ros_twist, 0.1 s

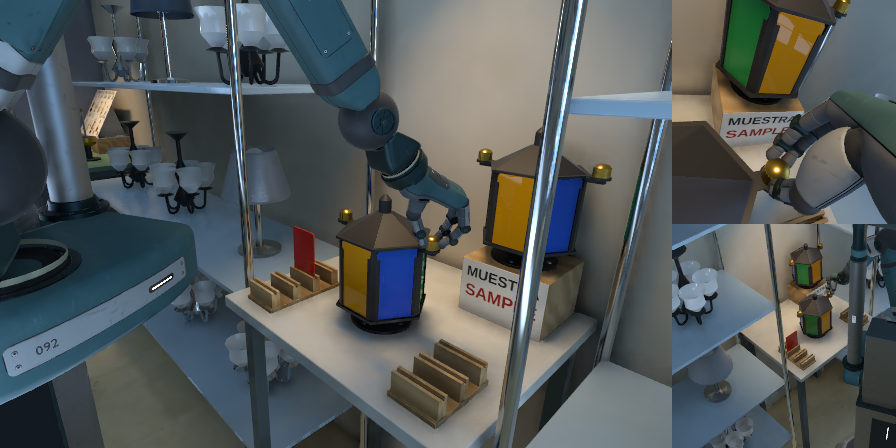R 402 420 189, -14 31 -94, 92 40 0, 13, tips 7 33 122, 24 60 125, 7 63 125. Base. Camera 502 -223 427, -36 88 -32, 93 38 0

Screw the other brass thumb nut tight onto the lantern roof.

twist: {linear: {x: 0.000, y: 0.000, z: 0.000}, angular: {x: 0.00, y: 0.00, z: 0.00}}
gripper: {position: 0.001}
thumb: {thumb_x: 0.000, thumb_y: 0.000, thumb_z: 0.000}
index: {index_x: 0.000, index_y: 0.000, index_z: 0.000}
middle: {middle_x: 0.000, middle_y: 0.000, middle_z: 0.000}
cmd_vel: {linear: {x: 0.000, y: 0.000}, angular: {z: 0.00}}
